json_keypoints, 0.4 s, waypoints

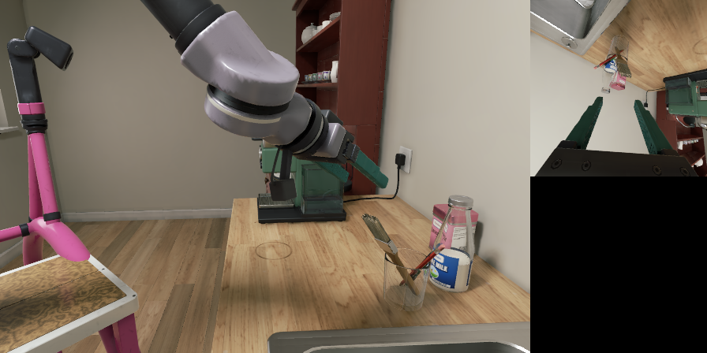R 562 451 1179, 14 82 -55, -99 12 -8, 58. Camera 783 -5 1316, -65 71 -27, 74 68 -1
{"arm": {"points": [544.8, 352.4, 1245.6, 600.6, 446.3, 1182.5, 523.4, 455.7, 1176.4]}}

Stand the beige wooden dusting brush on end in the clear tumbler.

{"arm": {"points": [544.2, 347.6, 1251.2, 599.8, 441.4, 1187.9, 522.7, 450.8, 1181.9]}}
